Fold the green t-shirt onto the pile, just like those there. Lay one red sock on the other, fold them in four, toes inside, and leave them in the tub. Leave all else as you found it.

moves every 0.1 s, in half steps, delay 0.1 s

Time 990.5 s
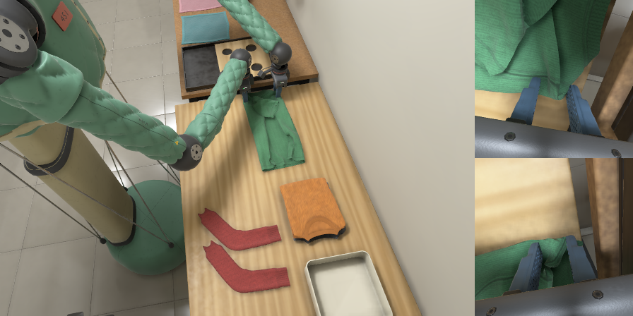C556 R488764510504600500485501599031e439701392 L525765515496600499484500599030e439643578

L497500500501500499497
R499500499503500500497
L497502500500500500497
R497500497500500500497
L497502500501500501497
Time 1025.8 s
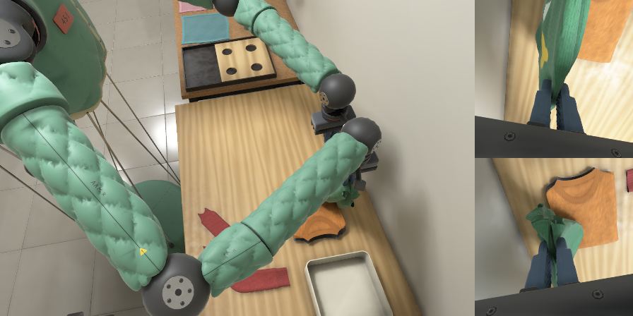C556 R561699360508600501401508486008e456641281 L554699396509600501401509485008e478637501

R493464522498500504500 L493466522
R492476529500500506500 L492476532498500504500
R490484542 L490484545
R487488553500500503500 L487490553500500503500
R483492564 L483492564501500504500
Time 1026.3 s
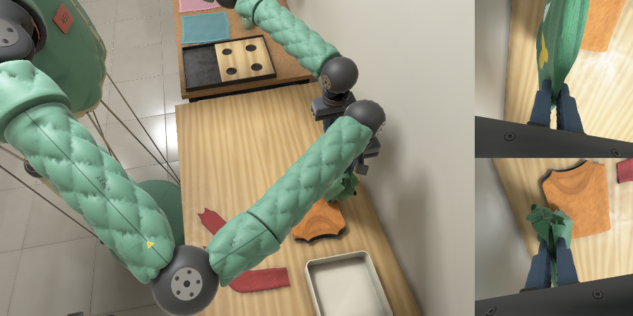C556 R560692367505600501401505486008e460640285 L553692403505600500401505485008e479634509

R482494571500500503500 L482492571
R480494576498500504500e536514551 L481494577498500504500
R480494578498500504500 L480496578e485502555
R480494581 L479496580500500503500e485498555
R480496576500500503500 L479496577501500504500
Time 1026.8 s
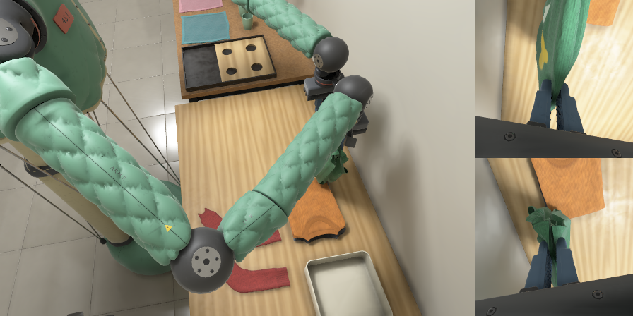C556 R556691387502600500401502485008e467644294 L549691422502600500401502485008e474635526

R479498571 L479498574
R480498570 L480498570
R480502570 L480502570
R480504567 L480506567
R480508567 L480508567
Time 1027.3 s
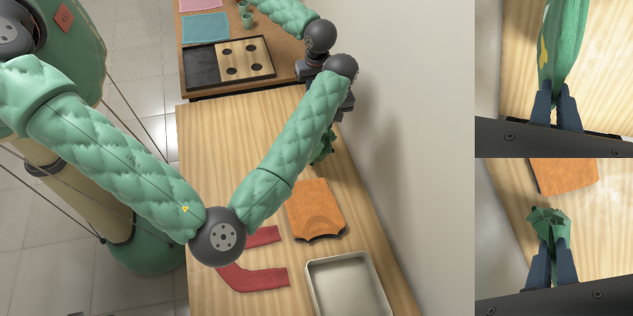C556 R551692408500600500401500486008e474649308 L544692443501600500401501485008e466636546

R479510566 L480510567e476502544
R479512560 L481512562e477504537
R482510555 L481512556e479504533
R484508545 L481510545
R486508538 L486508538
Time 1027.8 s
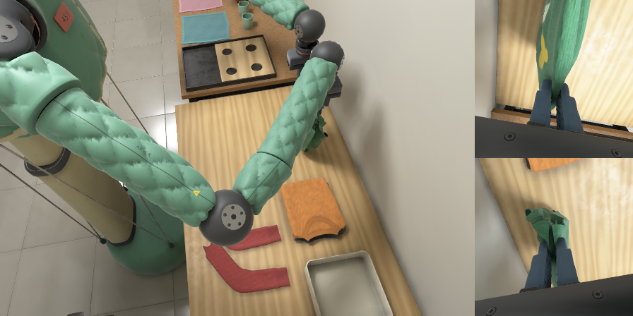C556 R546695423500600500401501485008e476653317 L539695458501600500401501485008e460636557

R488506528 L489506529
R492504518 L492504518
R495500510 L495500510
R497498503 L497498506
hold
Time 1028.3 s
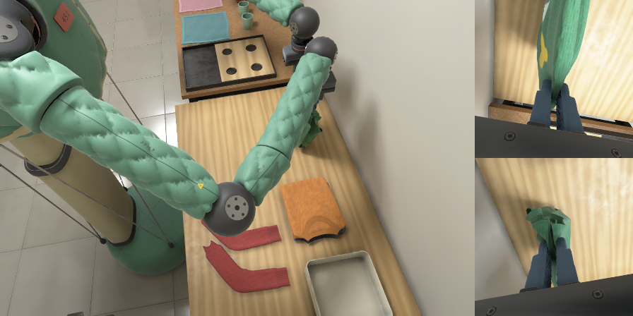C556 R544698430500600500401500485008e478655322 L537697465501600500401501485008e456637563

hold
hold
hold
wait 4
R496504498 L494504500
R492510497500500497500 L490510498500500497500
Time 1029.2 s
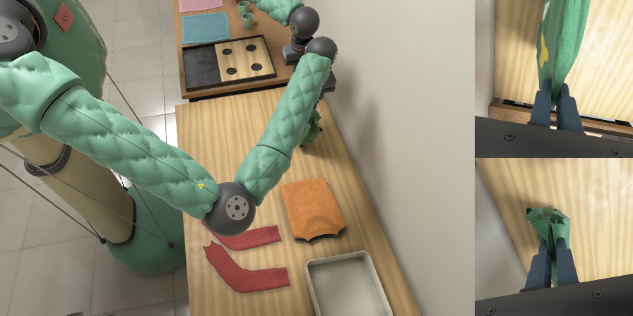C556 R544698430500600500401501485008e478655322 L537697465501600500401501485008e456637563

R487516498 L486516499500500494500
R483518499500500494500 L484520501500500494500
R480524499500500492500 L480526499502500493500
R476528498502500490500 L476528498502500493500
R469534496502500490500 L470532495502500490500
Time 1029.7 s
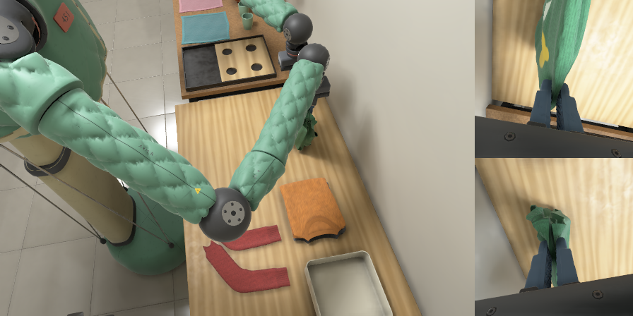C556 R541703429505600501401505485008e475657320 L534703465505600501401505485008e454640564

R465534494502500490500 L466534496500500489500
R459534494502500490500 L458534496502500490500
R454532494502500490500 L451534494502500490500
R449528492502500490500 L449530492502500490500e483518508
R445528491502500490500 L445528494502500490500
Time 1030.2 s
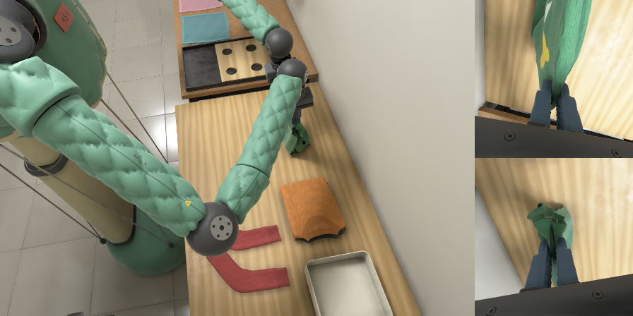C556 R532713428514599502402514485008e467663313 L525712463514599502402514485008e448646567

R442530494500500489500 L445528494503500489500
R444528492500500489500 L444530492500500489500
R447530492500500492500 L444530492500500492500
R448532494502500493500 L448532494500500492500
R448536494502500493500 L448536494502500493500
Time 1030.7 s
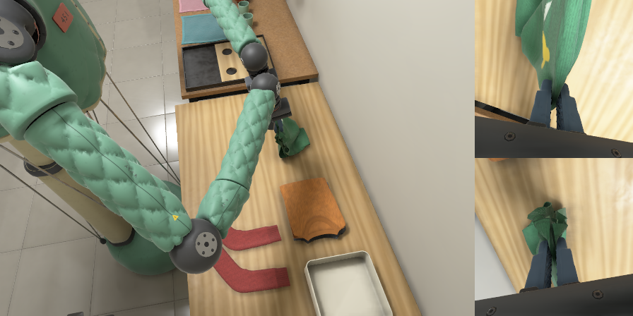C556 R517721426523597503404524486008e458667306 L510721461523597503404524485008e441651571

R449534492502500493500e475512485 L448536494502500493500
R449536492502500493500 L449536495502500493500
R448538494502500493500 L451536494502500493500
R449538492499500493500 L451538494502500493500
R452538492500500494500 L454538494502500493500
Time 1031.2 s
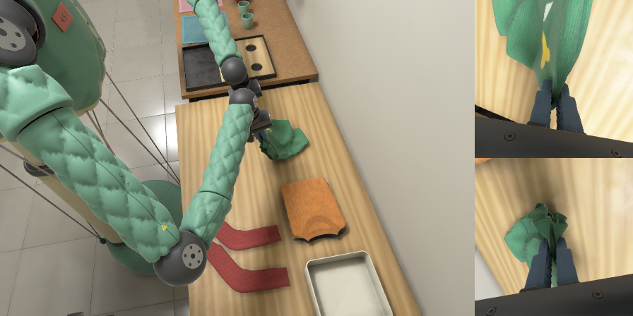C556 R504732424530595505406530486008e450671301 L497731459529595505406530486008e434658572

R454542494500500494500 L454542494e482522495
R455544493 L455544493500500497500e485520495
R456544494500500500500 L456544494500500500500
R458546496500500506500 L456546494498500504500
R461544496500500506500 L461544496500500506500
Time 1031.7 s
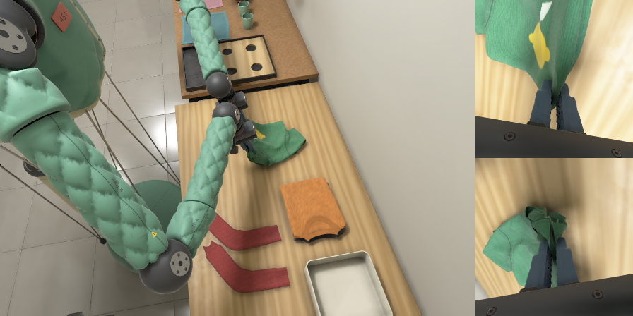C556 R492744422532594505407533486008e442676298 L485743457532594505407533486008e429665571

R463542496500500506500 L463544496500500506500
R469536496498500504500 L470538497498500504500
R473532498498500504500 L473534498498500504500
R479528498 L477528499
R483524497500500503500 L482522498500500503500
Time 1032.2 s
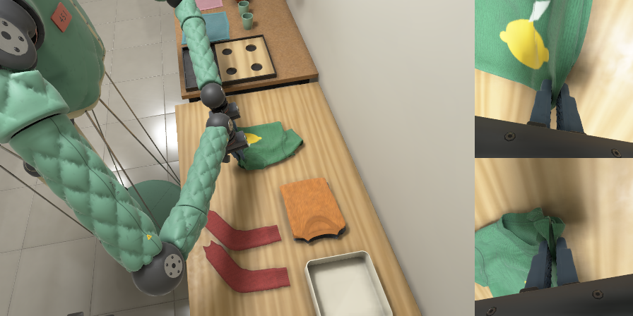C556 R483755421527596504405528486008e437680298 L476755456527596504405528486008e424670569

R485518498 L486518499
R489512500 L489514500
R494506500
R497500500 L497500500500500500500
L499496501
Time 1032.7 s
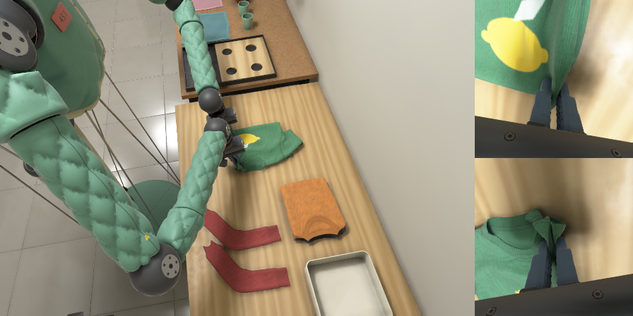C556 R480760420526596504405526486008e435681299 L473760455526596504405526486008e422673568

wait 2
L499498501
R495496494 L496498496
R489496485 L491496487e512502489
R484498477 L484496477
R481500471 L480500470
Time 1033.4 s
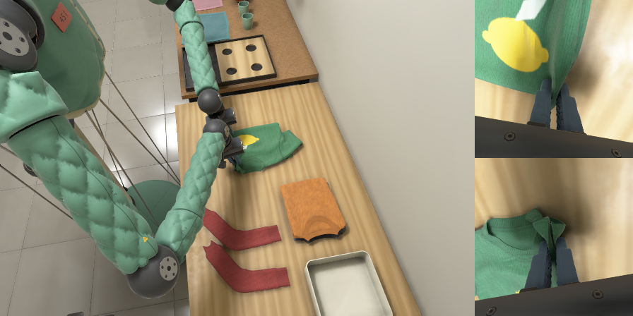C556 R479760418526596504405526486008e434681297 L472760453526596504405526486008e423673568

R480502470 L478504471
R481508474 L483508475
R486508485 L488508484
R493504493 L492504494
hold
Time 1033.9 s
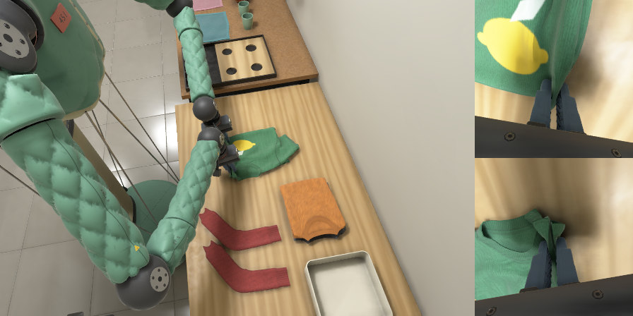C556 R475762412526596505405527486008e430678291 L468761447526596504405526486008e424677563

R499498501
L499498501
hold
R497496500500500503520 L496496501499500501520
R492494500498500507500 L492494500500500506500
R486492499498500510500 L486492499498500510500
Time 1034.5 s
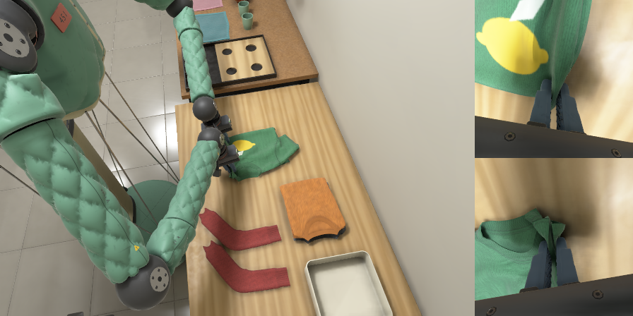C556 R475762412525597504404525486008e430678291 L468761447525597504404526486008e423677563

R480494499497500511500 L482494498497500511500
R476494498498500513500 L476496498498500513500
R472496499497500514500e511494503 L472496496499500514500
R472496496498500513500 L470496497498500513500
R470496497498500510500 L472496499497500511500
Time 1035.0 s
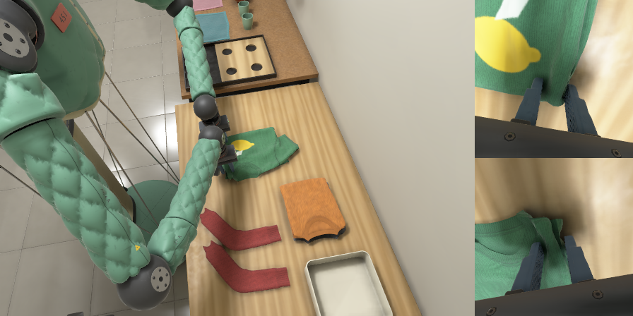C556 R470761411514599502402515485028e431677291 L463760446515599503402515485028e423677563

R473492498498500510500 L475492499498500510500
R477480499498500510500 L479480498498500510500
R485474498498502507500 L489472500498500507500
R492474500498504504500 L501472504498500504500
R499472499500506503500 L510472507500500503500
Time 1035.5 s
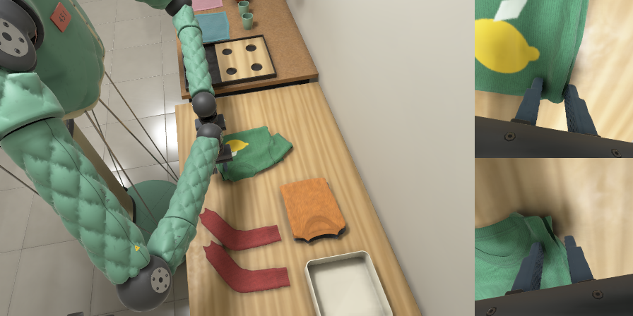C556 R464758410506600501401506486028e432676290 L457757445506600501401506485028e423676564

R501466499500508503500 L518464511500500503500e521478508
R500458497500512503500 L525452512500500503500
R499452496498514504500 L531446515500500503500
R500454497500516506500 L536448516498500504500
R500460497500520506500 L543456514500498506500
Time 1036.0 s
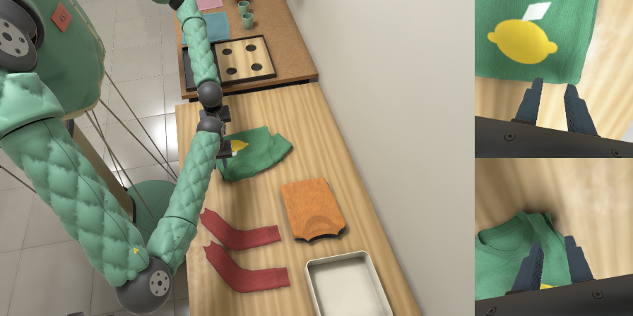C556 R464748409503600500400503495028e432674288 L463747448503600500401503485028e427670567

R502472496500526503500 L548468510501496504500
R502482496500530500500 L551478508499494501500
R502488496500532500500 L553482508500490500500
R503490497500532500500 L552484509500490500500
R504490499500534500500 L552486506500490500500
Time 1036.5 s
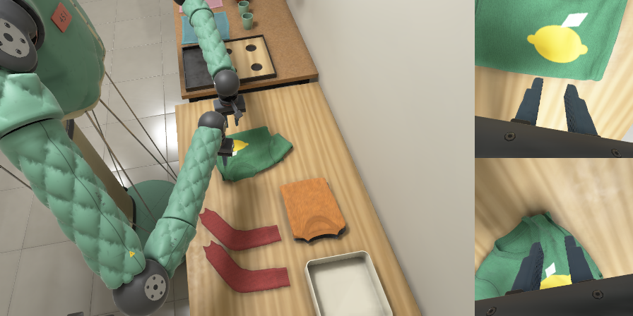C556 R465742408500600501402500519028e430674287 L477739450500600500402500480028e432666567

R504490499500534500500 L555486506499490499500
R503492497500534500500 L556486505499490499500e526488484
R504492496499534501500 L555488504500490500500
R506492497500534500500 L557488499501490499500
R506492497499532499500 L557490499501492499500
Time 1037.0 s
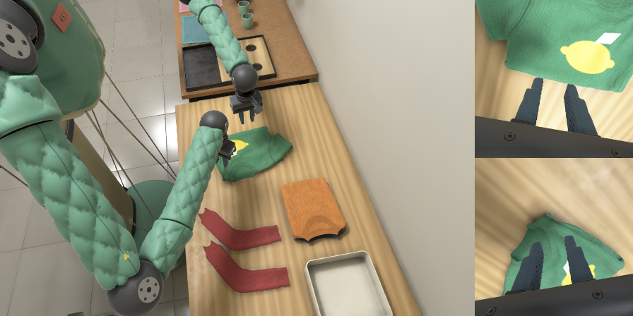C556 R467740407500600500413500549028e426677287 L492736452500600500404500471028e437663564

R507492499499532499500 L557490499500492500500
R506494500500532500500 L554492496499490499500
R506494500500534500500 L555492495499490499500
R506496500500534500500 L555492492500490500500
R508494500500532500500e497510511 L557492491500490500500
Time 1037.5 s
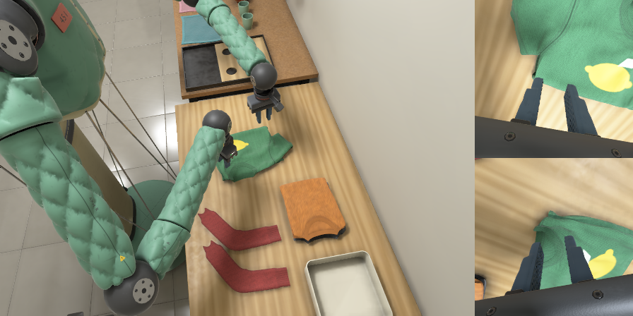C556 R469739406500600500432500574028e423680289 L508734450500600500407500463028e443662558

R508496500500532500500 L557494491500490497500
R507496502499530499500 L551496488500492497500
R504498502499526499500 L547496489500494500500
R504496502500522500500 L539494489500494500500
R504496502500520500500 L533496491e524492470
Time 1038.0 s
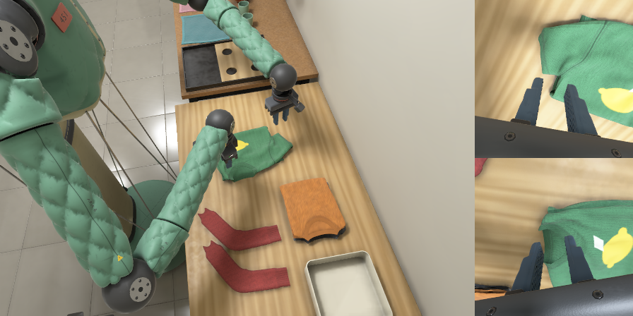C556 R472738406500600500456500590028e420683291 L523734447500600500410500456028e450661549

R503498503500516500500 L526496493499496499500
R501498501500510500500 L520496495499496499500
R500496503500506500500 L510498496
R499496501
L499496501
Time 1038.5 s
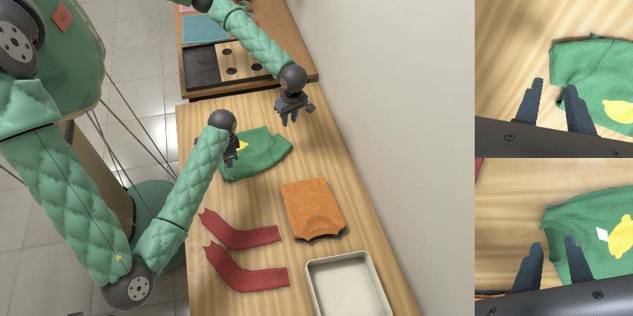C556 R473738406500600500468500595028e418685292 L530734445500600500412500452028e453660544

hold
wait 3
R498498504
hold
hold
hold
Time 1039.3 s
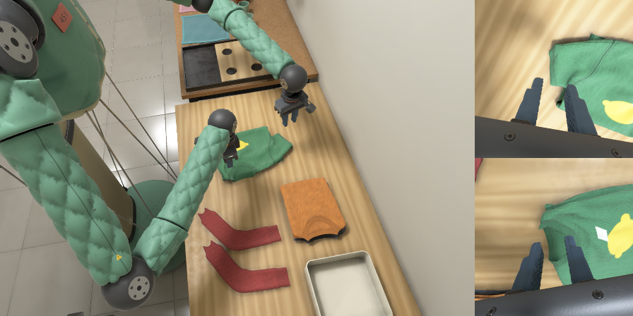C556 R473738406500600500468500595028e418685292 L530734445500600500412500453028e453660544

R497498500 L497496500500496500500
L499496499500492500500
L497498497500490500500
R497498500500502500500 L497498497500488500500
L497498497500484500500
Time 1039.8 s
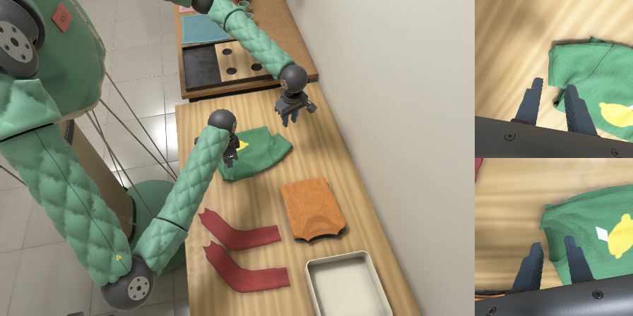C556 R473738406500600500468500595028e418685292 L530734444500600500415500447028e453661543

R497498500 L499498496500480500500
L497498494500478500500
R497498500499502499500 L496498496500478500500
R496498498 L496500496501474499500
R496500498 L497500494501470499500
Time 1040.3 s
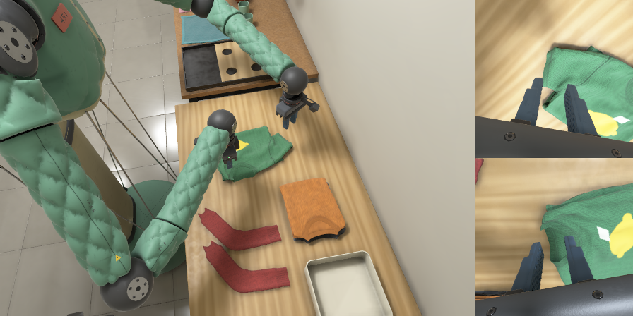C556 R473738405500600500470500595028e418685292 L530734443500600500427500432028e452663541

R497500497500502500500 L498500491500468500500
R497500497 L498502491499466499500
R497500500 L496502493499466499500
R497502500 L495504491500466500500e499512479
R496504498500502500500 L496504493500466500500
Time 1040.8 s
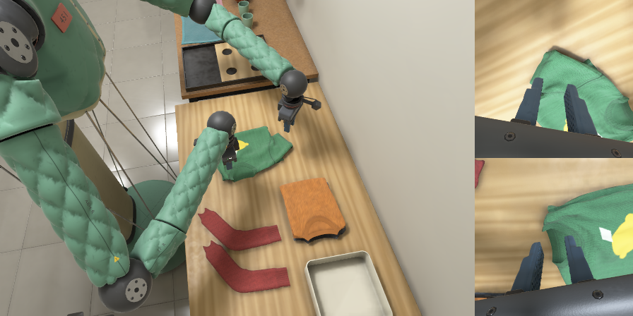C556 R472739405500600500471500596028e417685291 L530735440500600500451500413028e450668538

R497504497 L497504494500466500500
R499504499500502500500 L497506494500466500500
R497504500 L496506493500466500500
R496504498500502500500 L496506493499466499500
R496504498 L497508494499466499500
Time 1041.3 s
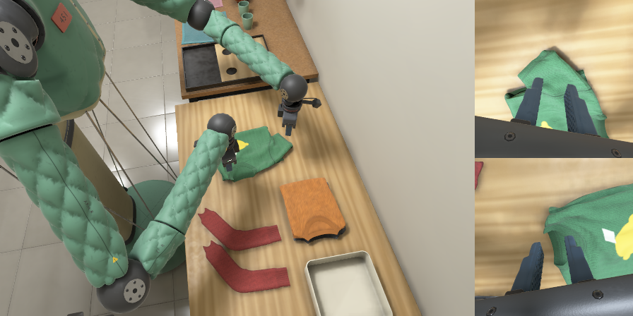C556 R472741404500600500472500596028e416685291 L530737438500600500481500402028e448672534

R499506499 L495510494500466500500
R499506499500502500500 L496510496500466500500
R497506500 L496510496500466500500e497514479
R497508500 L496512496500466500500e497514479
R499510499499502499500 L497512494500466500500e495514477
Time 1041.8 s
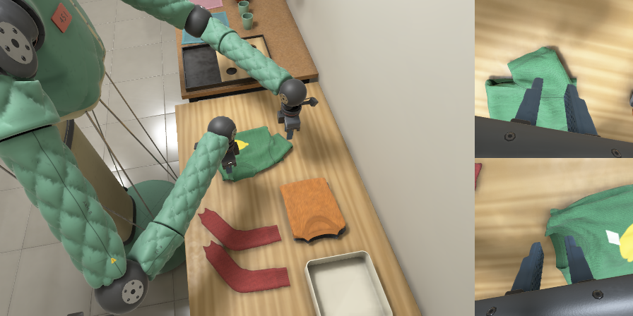C556 R472743403500600500473499596028e415686291 L529741436500600500513500401028e445677531

R497510497 L496514496500466500500
R496510498500502500500 L496514496501466499500
R499510499 L496516498501464499500
R499510499 L497514497499466499500
R497512500500502500500 L496516496499468499500
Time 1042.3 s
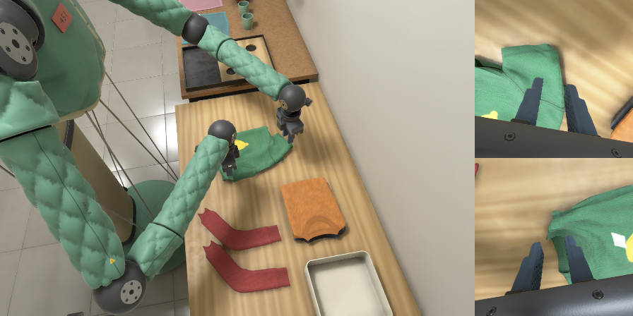C556 R472747402500600500475500597028e414686291 L529745435500600501545501411028e442682526

R497514500 L496520496500466500500
R497514500 L497518497500466500500
R499514499499502499500 L496520498500468500500
R499514499 L496520498499472499500
R497522500 L496526498499482499500e498508480
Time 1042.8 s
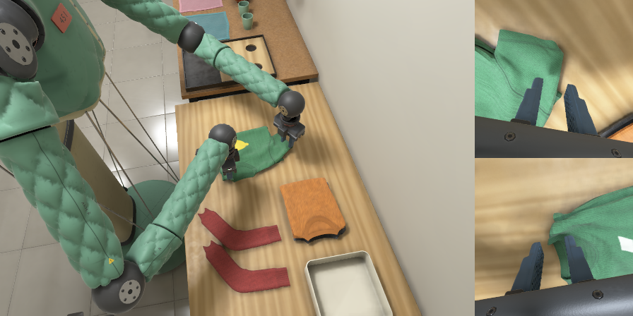C556 R472751402500600500477500597028e413687291 L528751434500600500570500428028e437688521

R497530500 L494536500500492500500e502504482
R499532501 L499538501
R500530500 L497538500
R499524501 L499530501
R499520501 L499526501
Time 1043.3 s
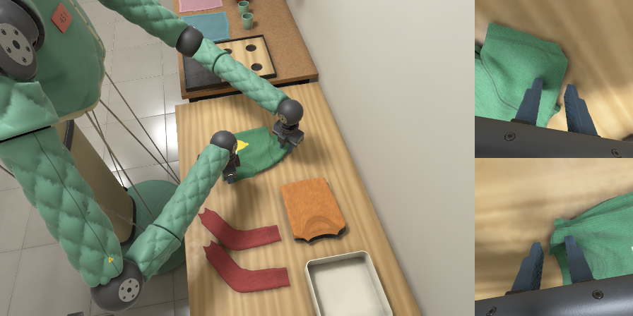C556 R472760401500600500477500597028e411689292 L528762433500600500574500433028e435690518

R499514501 L499518501
R496510501 L496512501
L497506503
R499500501
R500500500
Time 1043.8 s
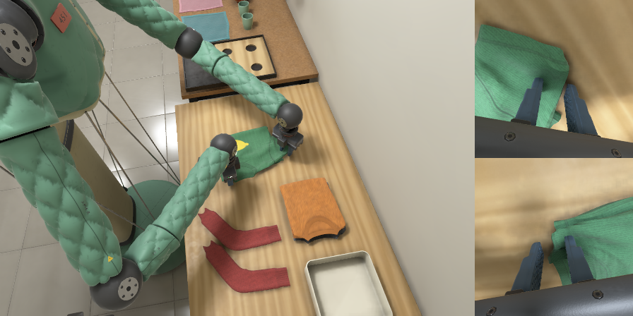C556 R472763401500600500477500597028e410690293 L528765433500600500574500433028e435691517

hold
hold
R499498501500500500497 L496504501500500500497
R498498504500500500496
L496504504
R497498506 L496504504499500499497
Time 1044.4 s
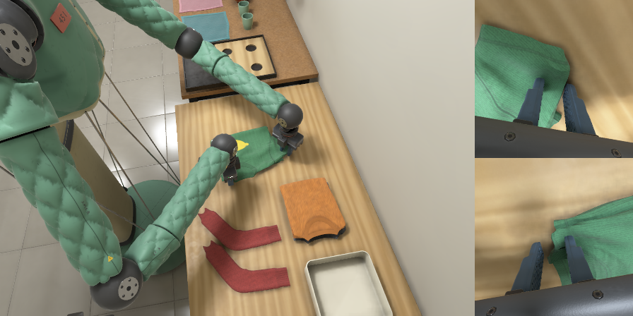C556 R472763402500600500477500597028e410690293 L528765433499600500574501433025e435691516

hold
R497498506 L494504503499500499497
R498498504500500500497
R497500503 L494504503500500500497
R497500503500500500497
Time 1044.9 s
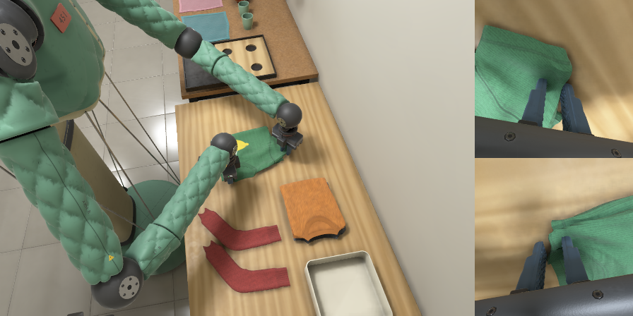C556 R472763403500600500477500597021e410690294 L528765434500600500574500433017e434691517

R497498506 L496504504500500500497
R498498504499500499497
R497498506 L494504503499500499497
R497498506500500500497e510498505 L493504504
L494504505500500500497
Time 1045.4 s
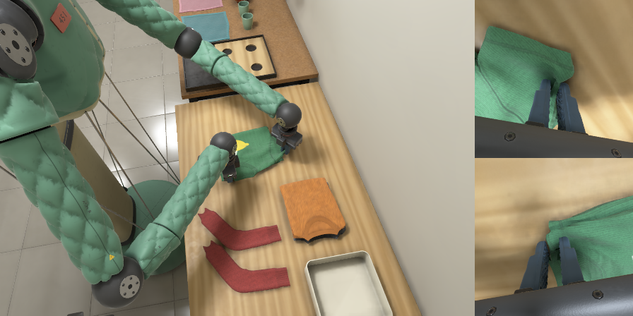C556 R471763404500600500477500597013e410691295 L527765434500600500574500433010e434691517

R499500501500500500497 L496504504
L496504501500500500497
R499498501500500500497
hold
R499498501500500500497
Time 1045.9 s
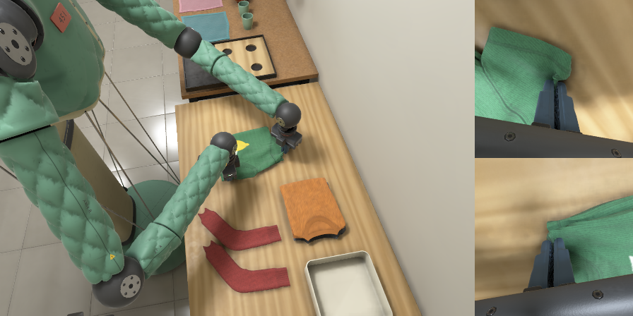C556 R471763404500600501477499597003e411690295 L527765434500600500574500433003e434691518

hold
R497496503 L497500503500500500505
R496488504499500499505 L496492504500502500500
R495478507 L494478508500504500500
R495468510 L494464511499506499500
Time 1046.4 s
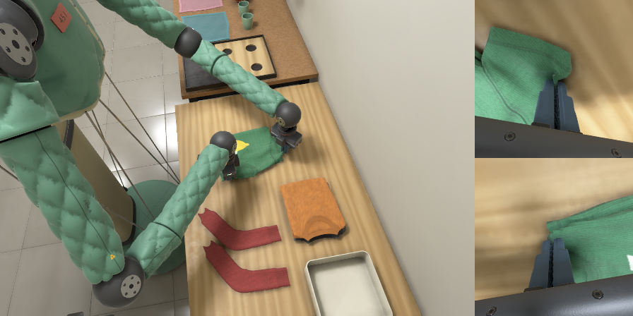C556 R471762404500600500477500597002e411690295 L527764434500600501573500432003e434691518

R495462515 L494456514500506500500e511486520
R492460518 L492456515500506500500
R492460521 L492458518500508500500
R491460522 L494462520499510501500
R491462525 L494464520499510501500
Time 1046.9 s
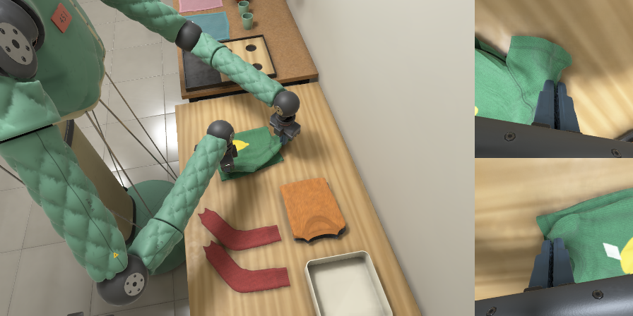C556 R470752408500600500477500597002e413690296 L525754438501600500569500427003e434689525

R490464528 L491470522500510500500
R490466528 L491476522500508500500
R491474522 L492482515500506500500
R494484514 L494488511500504500500
hold
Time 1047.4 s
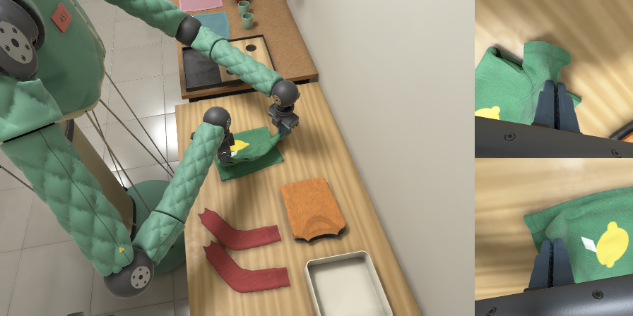C556 R468744415500600500477500597002e415693300 L524747443500600500563500422003e434687532

hold
hold
hold
hold
hold
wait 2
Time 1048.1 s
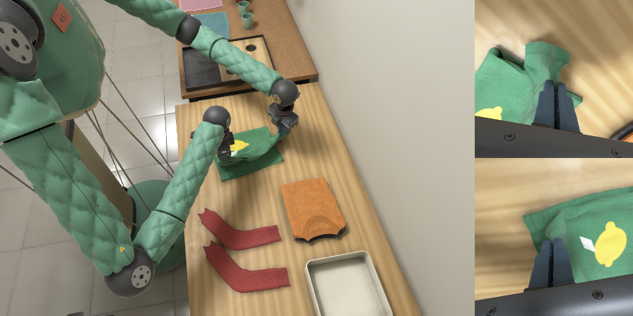C556 R468744415500600500477500597002e415693300 L524747443500600500563500422003e433687532

R497492508 L498494504500502500500
R495486513 L497490508499504499500
R495482518497500500500 L497486511499506499500
R493480522 L495484513497506500500
R490476528497500500500 L495482515497508500500
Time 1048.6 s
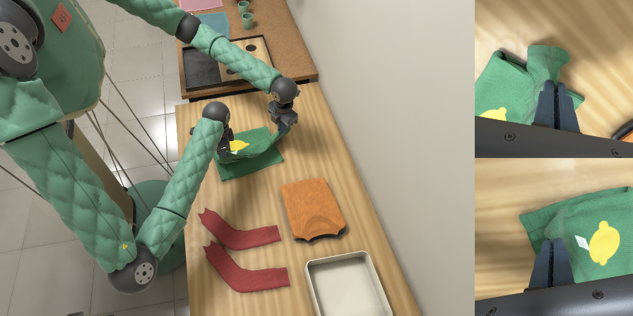C556 R468741418500600499477501597002e417693303 L524745445501600499560499420003e433686534

R490472534497500500500 L494480520496510498500
R491470538496500498500 L493478522496510498500
R490470539494500500500 L493478525496510498500
R488470546494498500500e531512551 L493478528496514498500e500484530
R487470550494498500500e533512556 L492480532496514498500e499482534
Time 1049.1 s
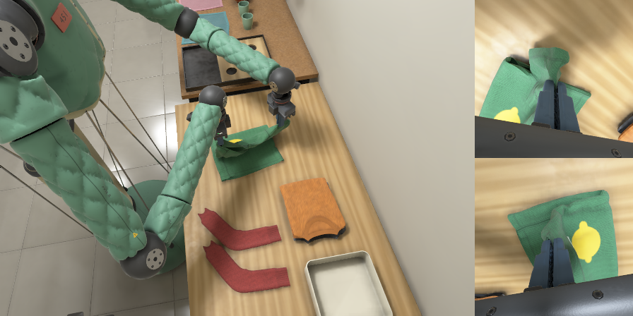C556 R465734427500600496476504597002e421697312 L522741450502600496553496415003e431685540

R487472553494500500500e530514562 L492480532496514498500
R485474557494500500500e545504557 L492482535493516498500
R485478557496500498500e572484548 L490482536493516498500
R485482555494498500500e586472543 L490486536494516497500
R487486553494498500500e586468546 L490490534496516498500
